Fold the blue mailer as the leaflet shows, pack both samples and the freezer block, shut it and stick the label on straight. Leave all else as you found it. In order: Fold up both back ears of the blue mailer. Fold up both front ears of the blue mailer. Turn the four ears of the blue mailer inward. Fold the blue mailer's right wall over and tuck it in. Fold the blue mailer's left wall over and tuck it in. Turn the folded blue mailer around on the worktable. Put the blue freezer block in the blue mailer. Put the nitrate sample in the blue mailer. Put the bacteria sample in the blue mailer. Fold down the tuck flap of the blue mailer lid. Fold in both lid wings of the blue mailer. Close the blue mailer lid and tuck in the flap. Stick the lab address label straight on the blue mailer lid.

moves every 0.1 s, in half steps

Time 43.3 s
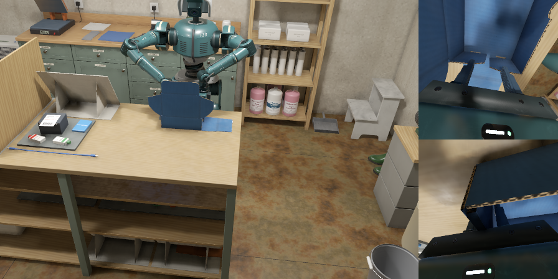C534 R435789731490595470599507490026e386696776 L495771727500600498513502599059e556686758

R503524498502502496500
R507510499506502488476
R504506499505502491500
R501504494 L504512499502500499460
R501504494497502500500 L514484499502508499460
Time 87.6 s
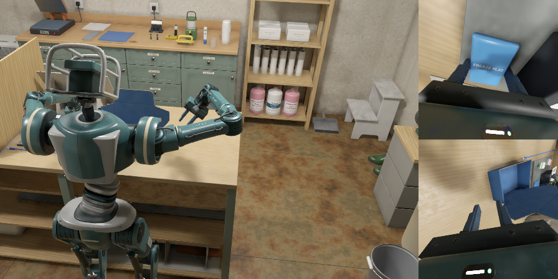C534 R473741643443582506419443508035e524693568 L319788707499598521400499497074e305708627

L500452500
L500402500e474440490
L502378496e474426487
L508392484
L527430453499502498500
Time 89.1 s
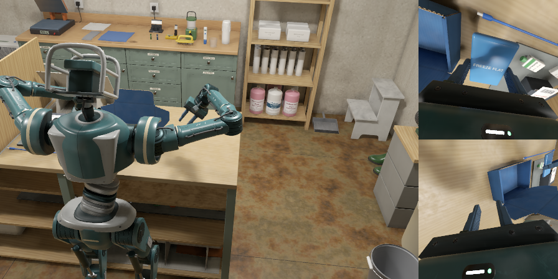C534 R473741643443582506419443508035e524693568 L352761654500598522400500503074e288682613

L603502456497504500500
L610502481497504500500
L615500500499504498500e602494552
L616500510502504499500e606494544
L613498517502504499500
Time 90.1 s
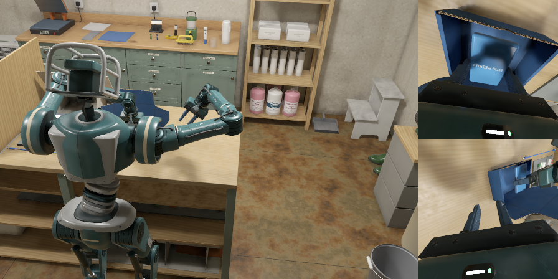C534 R473741643443582506419443508035e524693568 L410766655501598521400499510074e340686633

L512510506
hold
hold
hold
hold
L497534505
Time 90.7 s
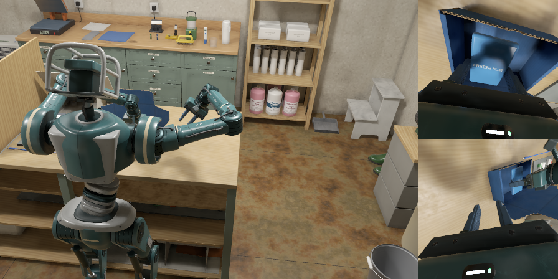C534 R473741643443582506419443508035e524693568 L411768656502598521401500510074e341688633

L495572509
L497586505500502500500e511550504
L498578501e514540502
L500560500
L500538500500500500513
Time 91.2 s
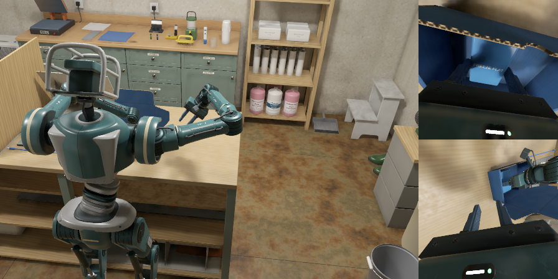C534 R473741643443582506419443508035e524693568 L411787657502598521401500511074e344699633

L500518500
hold
hold
hold
hold
L500452500
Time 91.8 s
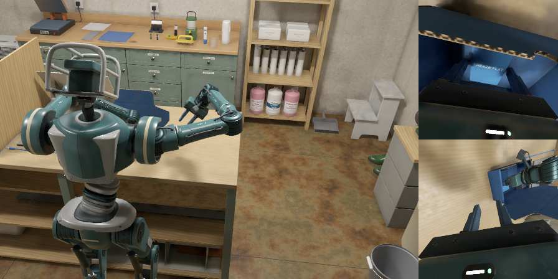C534 R473741643443582506419443508035e524693568 L411790657502598521401500511087e345701633

L500404500e482442499
L499388498e479432496
L489396499499498498487e475440494
L456422499496484498500e451452493
L419452498494468499500e430466492
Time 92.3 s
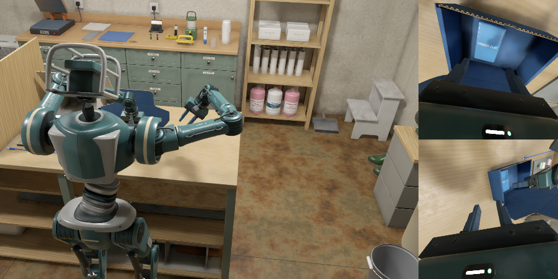C534 R473741643443582506419442508035e524693568 L406764657502598520400501506078e336685632

L399478496493460501500e417478489
L389494496493458501500e411486484
L387500495493456498500e409492478
L388502497493456498500e409496472
L388502500492458499500e417500469
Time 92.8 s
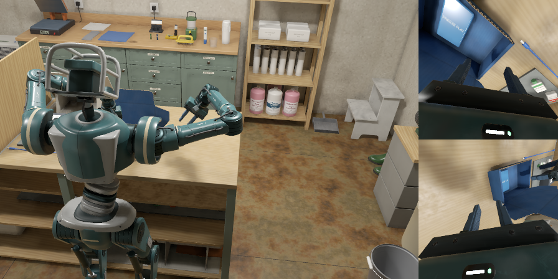C534 R473741643443582506419442508035e524693568 L377761655497599514406502466074e311681627

L387500503493458501500
L389498509494456499500
L391500510495456497500
L392500515495458497500
L391500520496458495500e440508453
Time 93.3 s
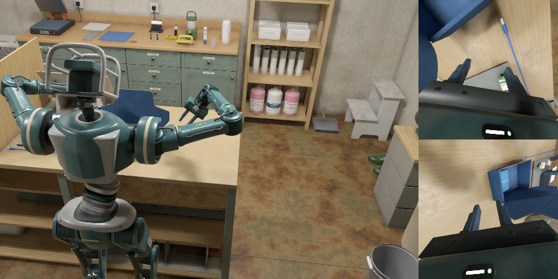C534 R473741643443582506419442508035e524693568 L346761658495600506428501431074e289684615

L392500525496456495500
L394500528496456495500
L394502528496458495500
L396504526496460495500
L411524522498464497500e482514481
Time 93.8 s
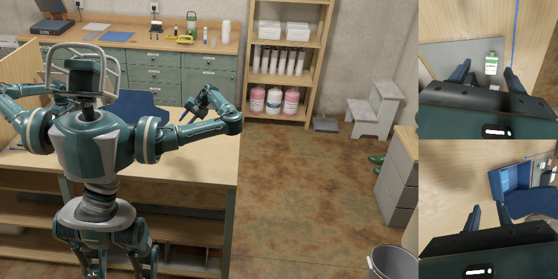C534 R473741643443582506419443508035e524693568 L317761665499600501461501408074e277688604

L428550519499470498500e492516493
L459570512499482498500
L487580503e504536512
L500552500e502528506
L501516502e500510500
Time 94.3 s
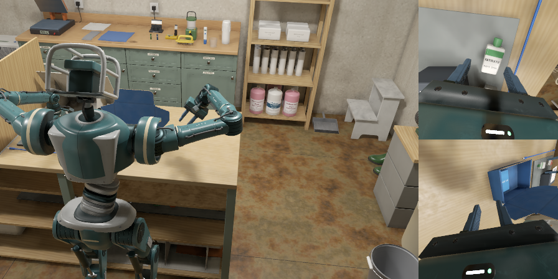C534 R473741644443582506419443508035e524693568 L307778667501600500475500403074e276695604

Le499500498
hold
hold
L498514491500502500500
L498526484500504503500
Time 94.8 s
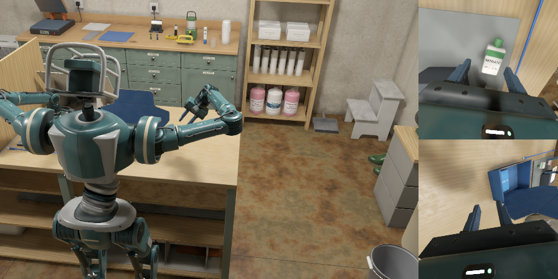C534 R473741644443582506419443508035e524693568 L307779666501600500475500403074e276695604

L499534486
L499536493
L500536497
L500532500
L500520500
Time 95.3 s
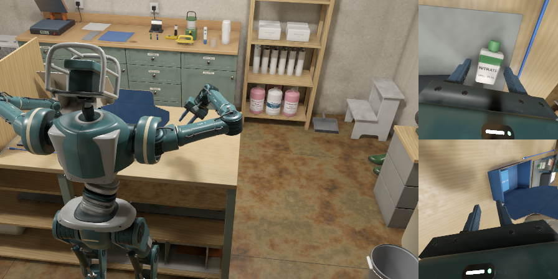C534 R473741643443582506419443508035e524693568 L306788664499600500473500404074e277699605

hold
hold
L500504500500500500460
L500504500500500500460
L500502500502500499460
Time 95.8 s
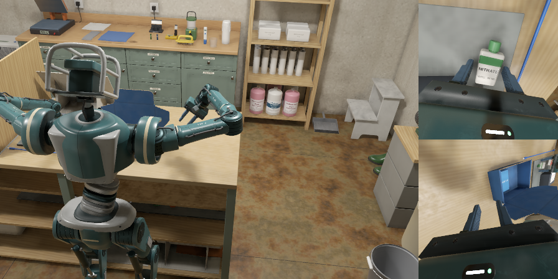C534 R473741643443582506419443508035e524693568 L306789664499600500473499404060e277699605

L500502500502500499460
L501502502500500500460
L501504504500500500460
L500504503502500499490
L500504500502500499490
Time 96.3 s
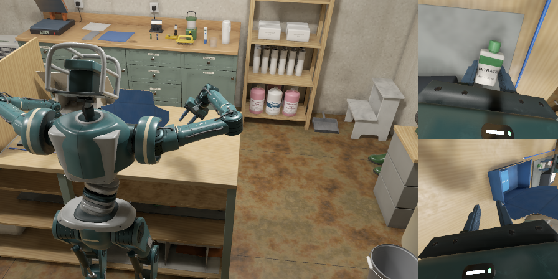C534 R473741643443582506419443508035e524693568 L307789664500600500473500404043e277699605

L500504500500500500490
hold
hold
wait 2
L500454500
L500404500
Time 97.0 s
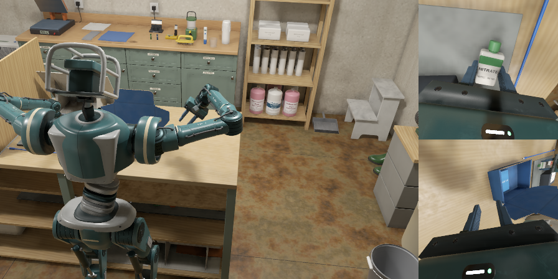C534 R473741644443582506419443508035e524693568 L307785664500600500473500404043e276698604

L504382499e484456474
L516390495500504500500
L553426489498526501500
L586466480498548501500
L607490477500556500500
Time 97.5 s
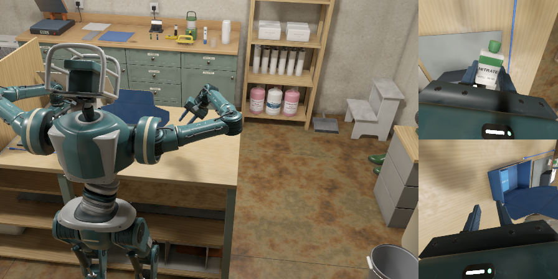C534 R473741643443582506419443508035e524693568 L317762662499600500456500410043e275690602

L612498477500556500500e540484545
L615500480500556500500
L616498485499554498500
L615500490499554498500
L614500496500556500500e572496555
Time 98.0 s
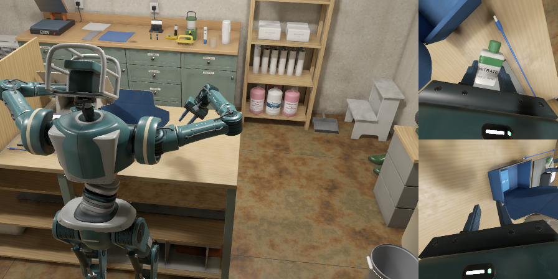C534 R473741643443582506419443508035e524693568 L349762657499600500416500446043e290687616

L615500503500556500500e581496553
L616500508500554497500e588500550
L614500512500554497500e593500543
L610504513502552499500
L593524511502544499500
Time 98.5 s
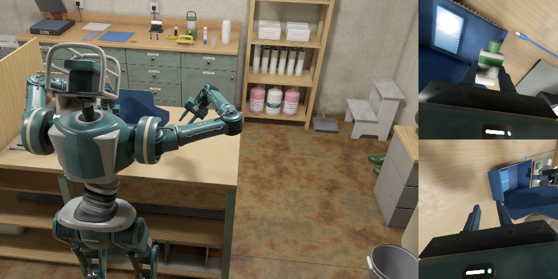C534 R473741643443582506419443508035e524693568 L380762660500600500400500495043e315688629

L570540511502532499500
L536530507500518500500
L511510501
hold
hold
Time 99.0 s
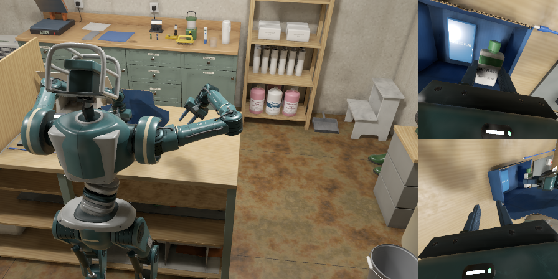C534 R473741643443582506419443508035e524693568 L390768661500600500401500511043e324692632

hold
L498500501
hold
L497500502
hold
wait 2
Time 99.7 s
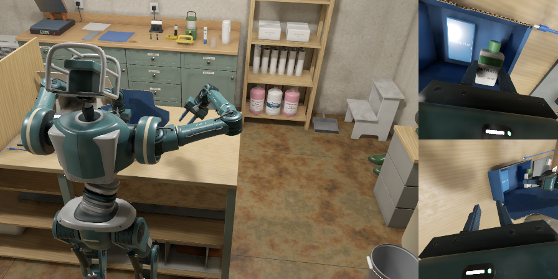C534 R473741643443582506419443508035e524693568 L389768661500600500401500511043e324692632

L499536498
L499574498502498499500
L499588498e511544504
Re500500500 L500580500e515538503
L500560500e511532501
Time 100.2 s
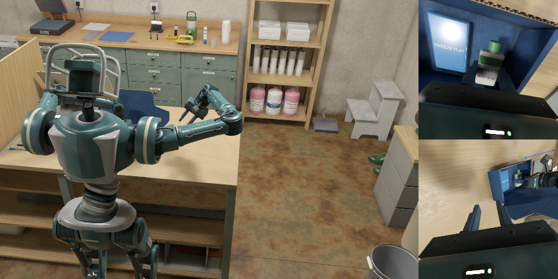C534 R473741644443582506419443508035e524693568 L389785661500600500401500510043e326701633

L500538500500500500513e511522501
L500518500
L502506499
hold
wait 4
L502500499
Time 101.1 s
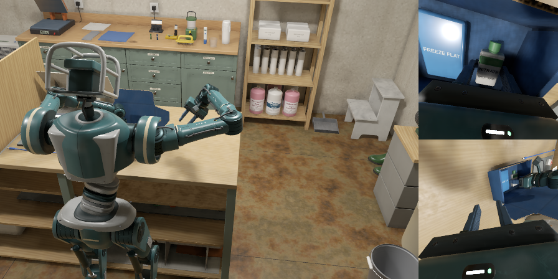C534 R473741643443582506419443508035e524692568 L389791661500600500401500510056e327704633

hold
hold
hold
L500452500
L500402500
L497384500e482438496
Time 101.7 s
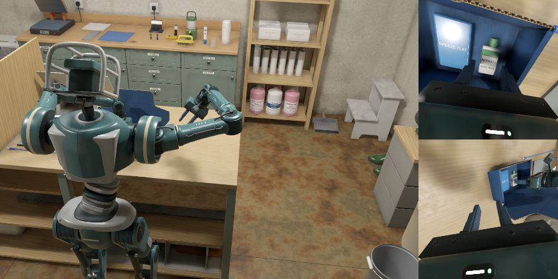C534 R473741643443582506419443508035e524692568 L389777661500600501401500510056e325699633

L489394499500502500540e478436492
L458420498500504500540
L421450497498506501540
L397478495498506501540
L389494496500506500540
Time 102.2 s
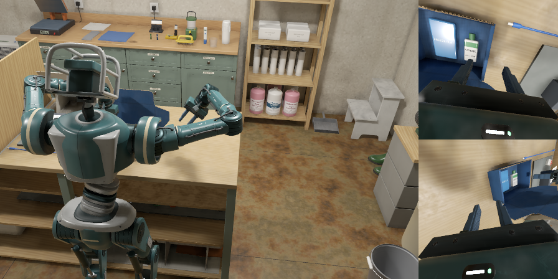C534 R473741643443582506419442508035e524693568 L371761660500600501401500514070e309688628

L388502497500508500540e412498457
L388500497498508501535
L388500497498508501500
L388502497498508501500
L388500500500508500500
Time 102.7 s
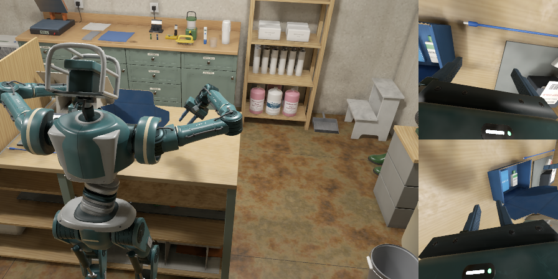C534 R473741643443582506419442508035e524693568 L340761659501600500403501522110e286690614

L387500505501506502500e441506442
L388500510500506503500e453504448
L389500514498508501500e461506451
L390500516500508500500e468508456
L391498520501508502500
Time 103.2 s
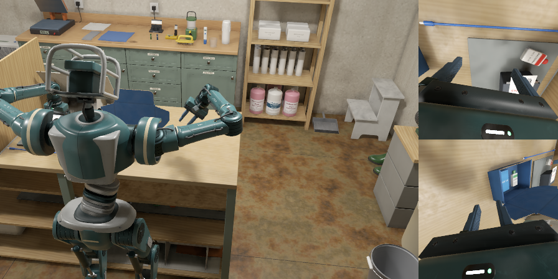C534 R473741643443582506419443508035e524693568 L309761662501600500404501529110e273692599

L389500521501508502500
L388500523500506500500
L391500523498506501500
L393504523500508503500e499504498
L405524522501508502500e503506508
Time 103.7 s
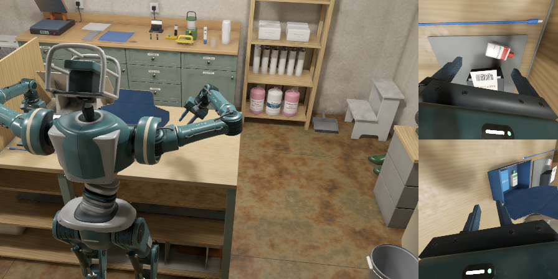C534 R473741644443582506419442508035e524693568 L279762668501600500407501536110e270695595

L421550517501506502500e507512512
L455574510e510520515
L487580506
L501552502
L503518500
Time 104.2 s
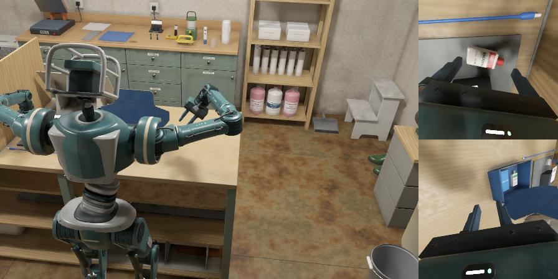C534 R473741644443582506419443508035e524693568 L271778670500600500407500538110e272699599

hold
hold
L506518495
L511536491
L508546494
